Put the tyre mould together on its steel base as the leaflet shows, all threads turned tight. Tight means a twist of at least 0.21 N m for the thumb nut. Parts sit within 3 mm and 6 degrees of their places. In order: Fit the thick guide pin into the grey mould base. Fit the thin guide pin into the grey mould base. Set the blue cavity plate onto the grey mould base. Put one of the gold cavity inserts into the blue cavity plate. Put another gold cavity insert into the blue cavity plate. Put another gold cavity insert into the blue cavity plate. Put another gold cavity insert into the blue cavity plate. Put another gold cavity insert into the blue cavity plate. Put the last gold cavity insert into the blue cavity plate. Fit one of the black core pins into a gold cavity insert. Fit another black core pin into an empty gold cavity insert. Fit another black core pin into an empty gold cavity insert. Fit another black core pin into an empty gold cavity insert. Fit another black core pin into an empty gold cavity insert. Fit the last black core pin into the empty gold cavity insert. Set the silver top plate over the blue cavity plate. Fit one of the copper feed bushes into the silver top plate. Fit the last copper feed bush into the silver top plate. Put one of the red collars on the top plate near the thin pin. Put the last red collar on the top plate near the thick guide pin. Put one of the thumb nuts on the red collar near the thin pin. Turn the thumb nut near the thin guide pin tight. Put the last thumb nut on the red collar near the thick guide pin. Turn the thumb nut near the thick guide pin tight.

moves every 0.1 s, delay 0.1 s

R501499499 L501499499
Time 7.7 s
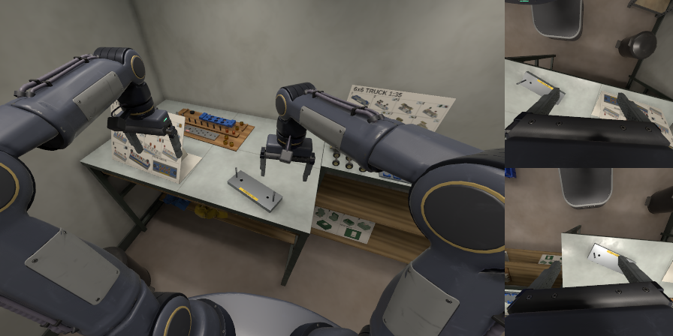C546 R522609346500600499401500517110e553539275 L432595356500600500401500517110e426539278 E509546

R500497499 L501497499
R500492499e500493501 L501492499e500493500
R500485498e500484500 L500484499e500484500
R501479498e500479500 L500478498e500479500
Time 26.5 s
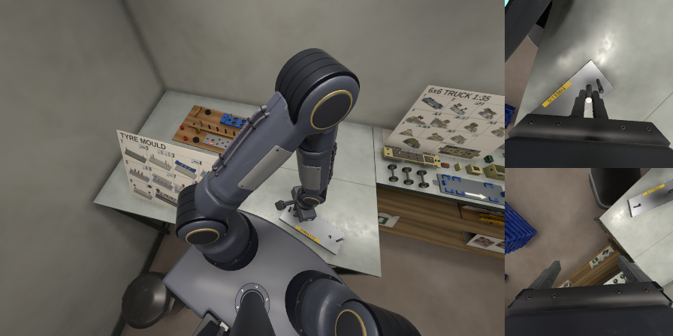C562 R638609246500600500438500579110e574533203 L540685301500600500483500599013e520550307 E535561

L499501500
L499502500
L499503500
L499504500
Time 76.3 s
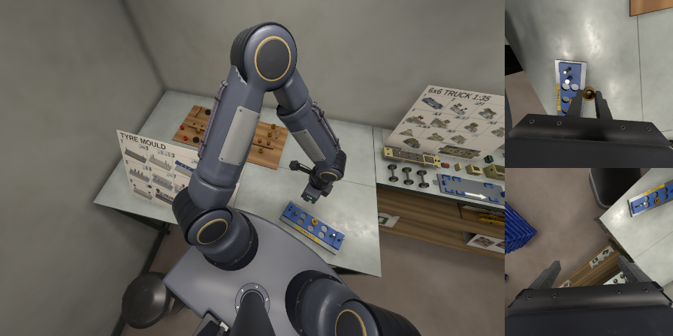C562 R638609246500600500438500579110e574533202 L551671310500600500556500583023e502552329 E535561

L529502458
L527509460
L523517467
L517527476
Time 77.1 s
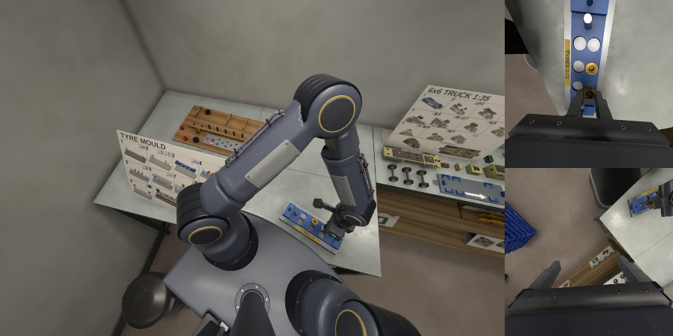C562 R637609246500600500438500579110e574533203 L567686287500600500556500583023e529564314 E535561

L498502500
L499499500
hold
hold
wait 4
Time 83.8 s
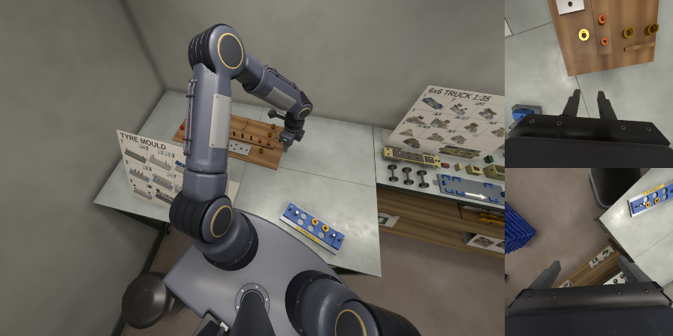C562 R638609246500600500438500579110e574533202 L534673370500600500556500583033e480562347 E535561

L479500549
L479501548
L480504546
L483511541
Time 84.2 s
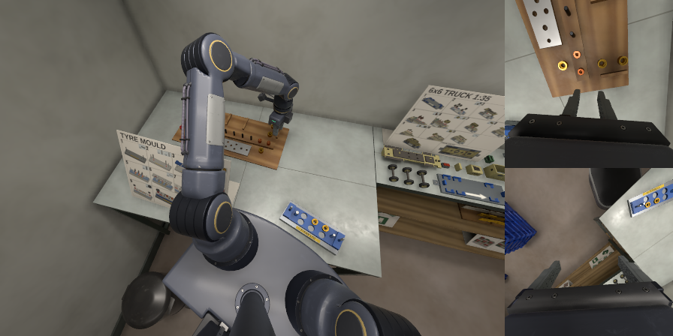C562 R638608246500600500438500579110e574533202 L526673391500600500556500583033e474569352 E535561

L488515529
L493515516
L497511505
L499505501
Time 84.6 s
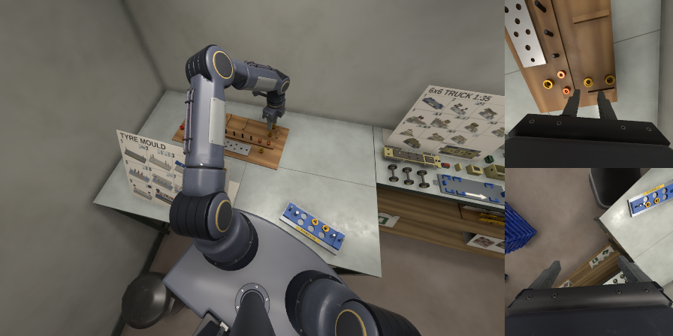C562 R638608246500600500438500579110e574533202 L521679402500600500556500583033e473577357 E535561

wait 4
L500499499
hold
L500499498
hold
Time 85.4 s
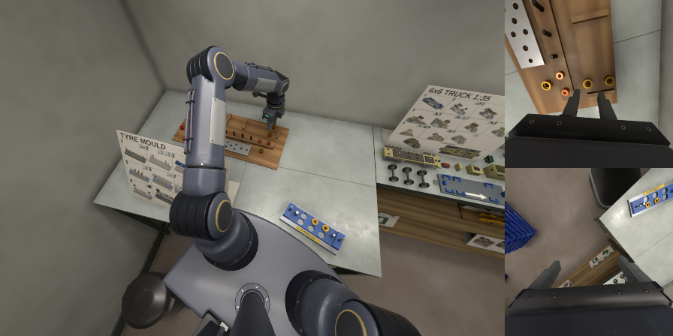C562 R638608246500600500438500579110e574533202 L521680402500600500556500583033e473578357 E535561

L500499499
hold
L499502499
L499506499
L499513499
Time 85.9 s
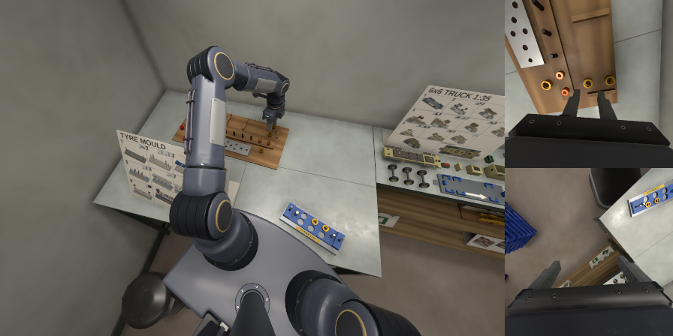C562 R638608246500600500438500579110e574533202 L521681402500600500556500583033e473578357 E535561

L499521499
L498525499
L499523499
L499517499
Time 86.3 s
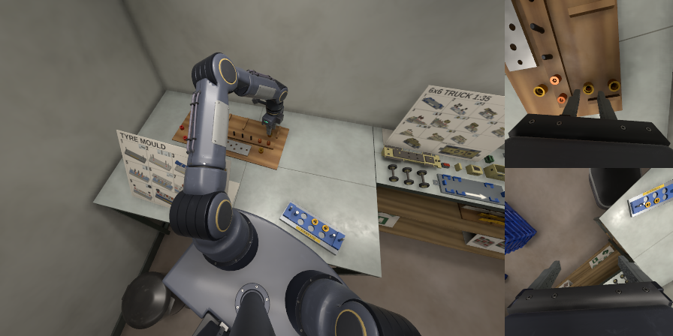C562 R638608246500600500438500579110e574533202 L521690402500600500556500583033e475583359 E535561

L499510500
L499506499
hold
hold
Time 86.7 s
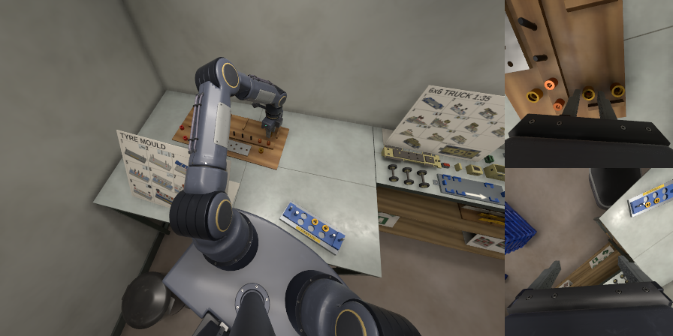C562 R638608246500600500438500579110e574533202 L521694402500600500556500583033e476587360 E535561

hold
L500499500500500500467
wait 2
L499499499
hold
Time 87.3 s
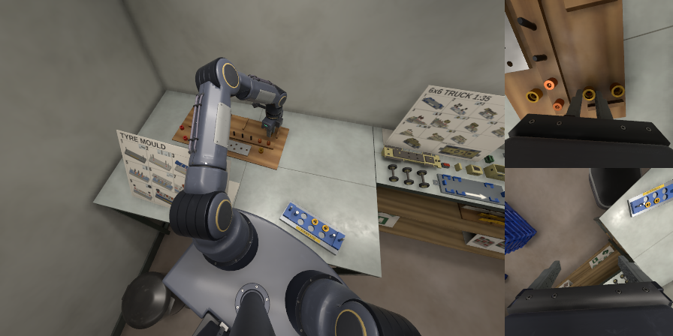C562 R638608246500600500438500579110e574533202 L521694402500600500556500583023e476587360 E535561

hold
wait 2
L500492499
L500482498
L501468495
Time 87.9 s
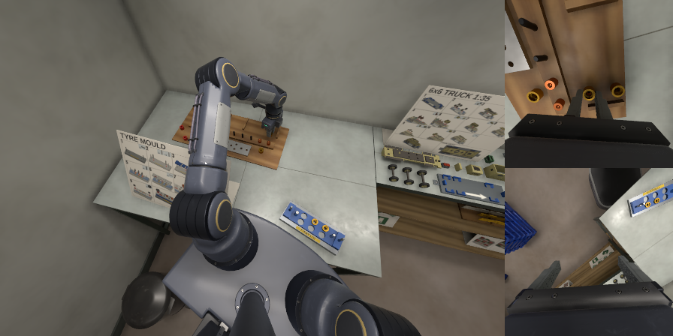C562 R638608246500600500438500579110e574533202 L521693402500600500556500583023e475586360 E535561

L502458490
L505456481
L507463471
L510475461e497474486
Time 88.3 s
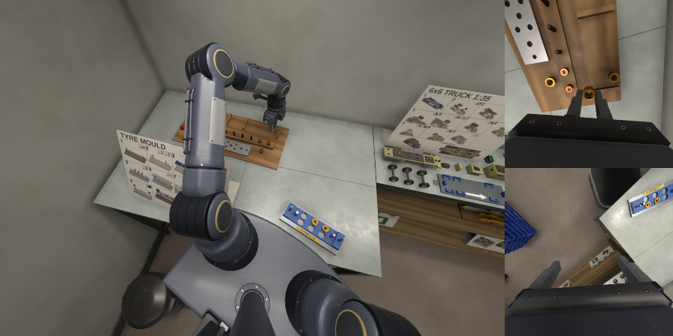C562 R638608246500600500438500579110e574533202 L522677398500600500556500583023e473574355 E535561

L513486452
L514495448
L514498447
L513499448
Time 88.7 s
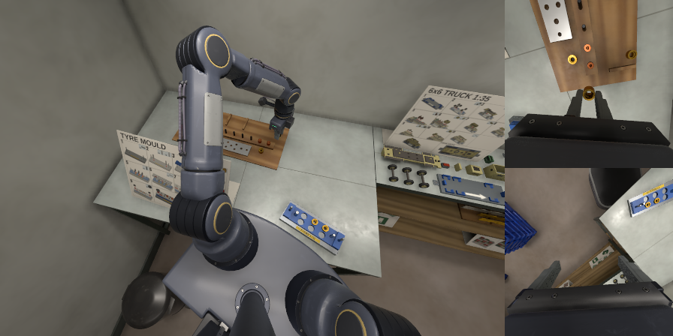C562 R638609246500600500438500579110e574533202 L528671378500600500556500583023e474563349 E535561

L514500446
L514500446
L514499447
L513499448
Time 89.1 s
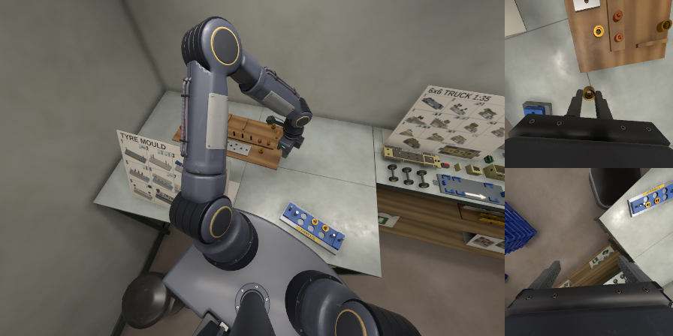C562 R638609246500600500438500579110e574533202 L534671355500600500556500583023e480557343 E535561

L514499447
L514499446
L514500447
L514500447
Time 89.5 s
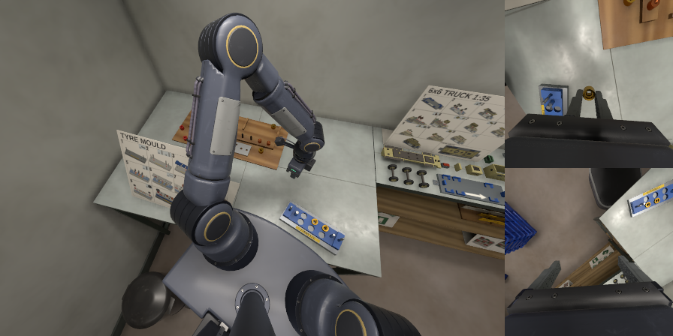C562 R638609246500600500438500579110e574533202 L540670332500600500556500583023e490552336 E535561

L513501448
L513508449
L512516454
L508527467e539515486
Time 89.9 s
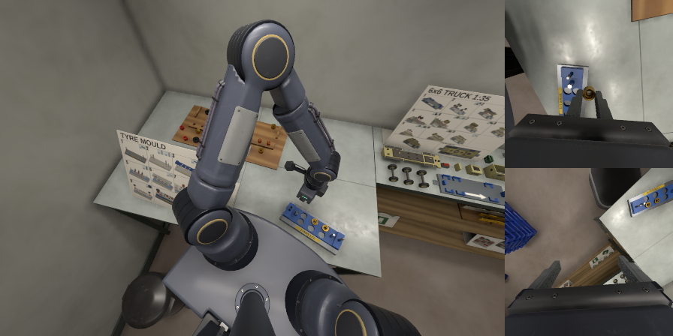C562 R638609246500600500438500579110e574533203 L547672310500600500556500583023e503551328 E535561

L504533480e537520490
L501529491e528517492
L500520497e518512494
L499509499e508506498
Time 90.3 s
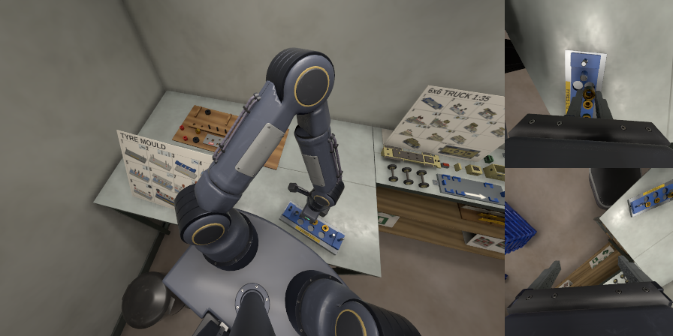C562 R638609246500600500438500579110e574533203 L549685299500600500556500583023e519558322 E535561

L499502500e502502500
hold
hold
hold
